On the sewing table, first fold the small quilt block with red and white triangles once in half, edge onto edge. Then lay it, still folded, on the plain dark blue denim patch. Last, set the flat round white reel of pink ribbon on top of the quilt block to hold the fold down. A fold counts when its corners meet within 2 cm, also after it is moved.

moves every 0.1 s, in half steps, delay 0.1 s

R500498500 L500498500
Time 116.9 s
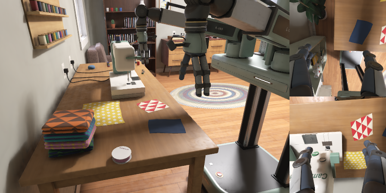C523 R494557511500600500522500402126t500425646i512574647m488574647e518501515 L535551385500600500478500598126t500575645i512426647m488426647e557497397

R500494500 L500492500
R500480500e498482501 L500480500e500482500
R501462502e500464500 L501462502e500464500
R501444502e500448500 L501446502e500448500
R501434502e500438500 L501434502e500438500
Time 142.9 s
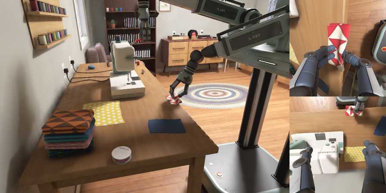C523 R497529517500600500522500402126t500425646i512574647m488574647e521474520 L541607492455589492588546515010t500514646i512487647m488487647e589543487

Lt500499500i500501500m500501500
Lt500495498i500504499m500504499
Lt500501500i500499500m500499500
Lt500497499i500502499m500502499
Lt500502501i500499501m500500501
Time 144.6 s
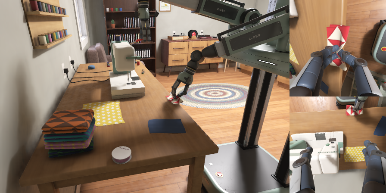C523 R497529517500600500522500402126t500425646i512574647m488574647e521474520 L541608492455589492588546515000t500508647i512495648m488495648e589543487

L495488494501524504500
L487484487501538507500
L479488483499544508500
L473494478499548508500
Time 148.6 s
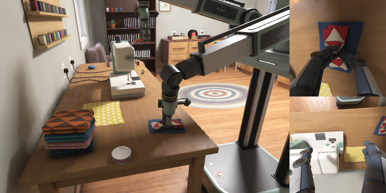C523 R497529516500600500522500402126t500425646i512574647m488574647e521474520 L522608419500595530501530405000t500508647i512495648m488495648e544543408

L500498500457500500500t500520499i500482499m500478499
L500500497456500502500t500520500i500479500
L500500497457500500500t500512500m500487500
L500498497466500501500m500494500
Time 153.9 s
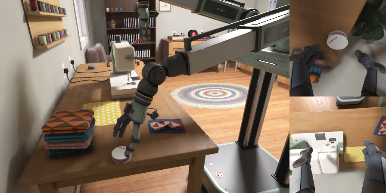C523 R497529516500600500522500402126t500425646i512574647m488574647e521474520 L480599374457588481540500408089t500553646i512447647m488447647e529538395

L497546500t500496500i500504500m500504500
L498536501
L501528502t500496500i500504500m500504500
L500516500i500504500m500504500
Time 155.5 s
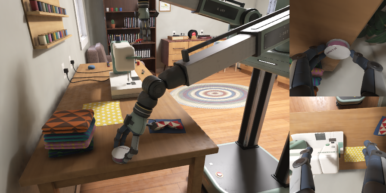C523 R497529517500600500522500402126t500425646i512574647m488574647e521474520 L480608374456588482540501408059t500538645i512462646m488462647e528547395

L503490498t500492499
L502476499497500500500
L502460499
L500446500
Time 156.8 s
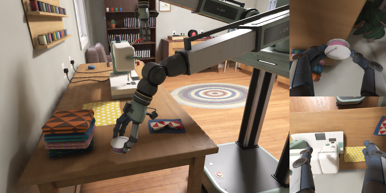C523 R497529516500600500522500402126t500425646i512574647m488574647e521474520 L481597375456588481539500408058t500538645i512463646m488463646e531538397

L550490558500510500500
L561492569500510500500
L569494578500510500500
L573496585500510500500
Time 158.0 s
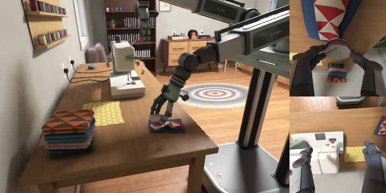C523 R497529516500600500522500402126t500425646i512574647m488574647e521474520 L513596414454588488525500403058t500538645i512463646m488463646e564536427

L540522545
L525524529
L515524513
L510524500
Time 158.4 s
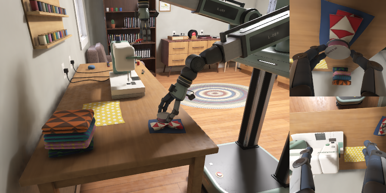C523 R497529516500600500522500402126t500425646i512574647m488574647e521474520 L520600422453588489523500403058t500538645i512463646m488463646e572538434

L508522491
L507520487
L507518487
L505516491
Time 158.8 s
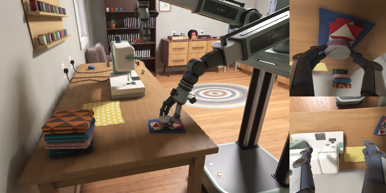C523 R497529516500600500522500402126t500425646i512574647m488574647e521474520 L522604422453588489523500403058t500538645i512463646m488463646e573541433

L504514495t500494499i500504499m500508499
Lt500498500i500501500m500503500
Lt500501500i500499500m500499500
Lt500503500i500497500m500497500
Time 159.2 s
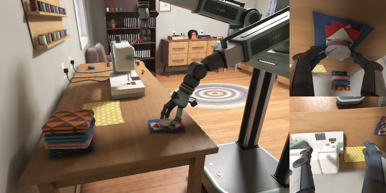C523 R497529516500600500522500402126t500425646i512574647m488574647e521474520 L522607420454588489523500403060t500539645i512463646m488462647e573544432

Lt500505500i500495500m500495500
Lt500509500i500491500m500490500
Lt500507500m500493500
Lt500504500
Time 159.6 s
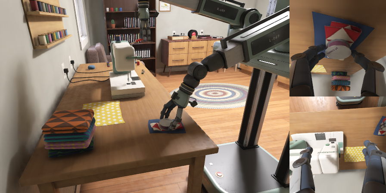C523 R497529516500600500522500402126t500425646i512574647m488574647e521474520 L522607420454588489523500403070t500544645i512458646m488457647e573544432

hold
hold
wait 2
L500486500t500509500i500491500m500491500
L502472499
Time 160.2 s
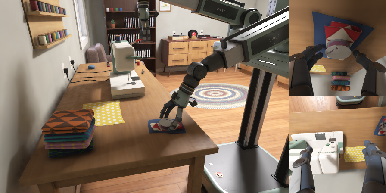C523 R497529516500600500522500402126t500425646i512574647m488574647e521474520 L522607420454588489523500403078t500548645i512453646m488453647e573544432

L503454500
L507442502
L512426503
L521414504i500499500
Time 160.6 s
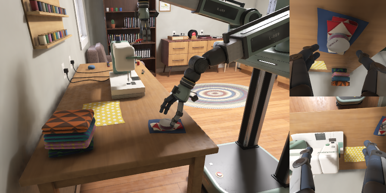C523 R497529516500600500522500402126t500425646i512574647m488574647e521474520 L523599421454588489523500403095t500557645i512445646m488445647e574538432

L528406506500500497500
L533406507501500494500
L535416509503500488500
L533430507504500482500
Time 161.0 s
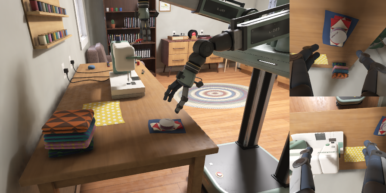C523 R497529516500600500522500402126t500425646i512574647m488574647e521474520 L528584422455589490523500403095t500557645i512444646m488445647e578526433

L528446506504500482500
L524460504503500485500
L515476503503500490500
hold
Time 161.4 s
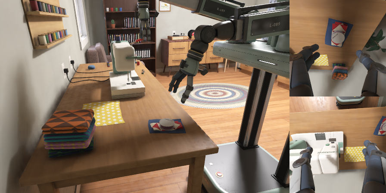C523 R497529516500600500522500402126t500425646i512574647m488574647e521474520 L533575423464593492523500403095t500557645i512444646m488445647e579516434

hold
hold
L500498500
hold
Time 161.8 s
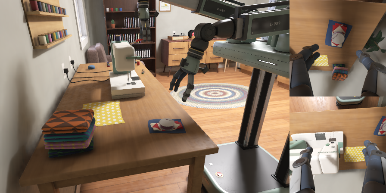C523 R497529516500600500522500402126t500425646i512574647m488574647e521474520 L533574423465593492523500403095t500557645i512444646m488445647e579515433

hold
hold
hold
hold
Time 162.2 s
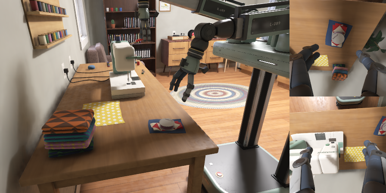C523 R497529516500600500522500402126t500425646i512574647m488574647e521474520 L533574423465593492523500403095t500557645i512444646m488445647e579515433

done
